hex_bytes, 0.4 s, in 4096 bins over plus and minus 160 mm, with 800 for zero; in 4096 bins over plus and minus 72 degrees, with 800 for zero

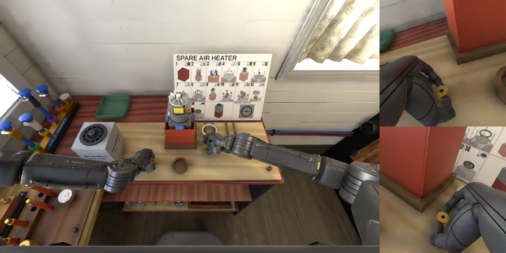R 65 608 348, -45 89 -7, -21 -3 98, 6, tips 15 25 91, 15 51 92, 5 38 53, -8 35 47, -18 35 43. L -141 608 283, 42 90 9, 20 1 -98, 6, tips 15 -26 91, 15 -51 92, 6 -38 53, -9 -36 47, -18 -35 43. Base. Head 0 53. Camera 1431, 0 80 61, 100 0 0

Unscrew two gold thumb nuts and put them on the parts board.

7EE7FC830800800800FFF8008008008008008008008008008008008008008008007EC80482F800800800FFF800800800800800800800800800800800800800800800800800800800800
